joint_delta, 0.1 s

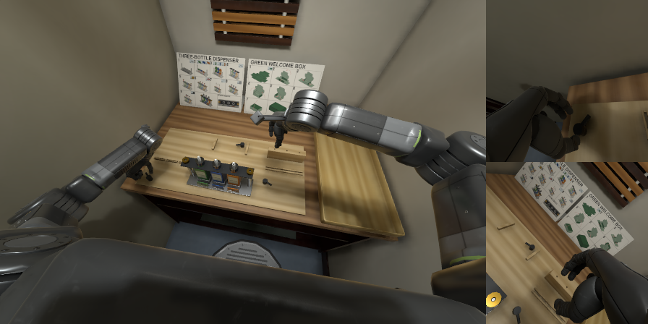R joints 78 31 -81 113 -133 83 -111, 463 -43 273, 0 0 -100, 98 21 0, 40, tips 14 19 124, 24 74 125, 6 74 125, -10 40 65, -21 39 58. L joints 25 52 -35 85 30 -110 133, 366 502 64, 0 0 -100, 50 -87 0, 36, tips 16 -22 124, 24 -73 126, 7 -72 126, -10 -41 66, -22 -39 59. Torso joints 368. Base. Camera 65 12 689, 56 8 -82, 15 -99 0

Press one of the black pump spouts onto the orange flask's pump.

R502518504493511493487501t500500500i500501500m500500500r500500500l500500501 L500500500499500501500500t500500500i500500500r500500500l500500500 B500500500
